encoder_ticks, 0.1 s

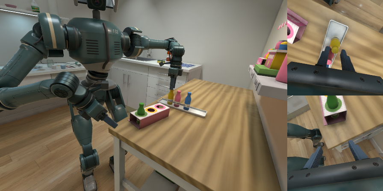R joints 25 42 -35 117 -103 80 -44, 376 -98 62, -1 62 -78, 100 3 1, 74. L joints 109 86 -115 131 -94 84 -110, 319 341 119, 1 0 -100, -42 91 0, 32. Torso joints 359. Base. Camera 795 -276 351, -72 59 -37, 61 79 7
2337,2521,1646,3380,879,2957,1552,74,3283,3023,739,3536,982,3002,797,32,359,0,0,2048

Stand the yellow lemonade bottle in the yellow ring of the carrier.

2337,2521,1646,3380,879,2957,1552,74,3262,3019,727,3533,961,2977,802,30,359,0,0,2048
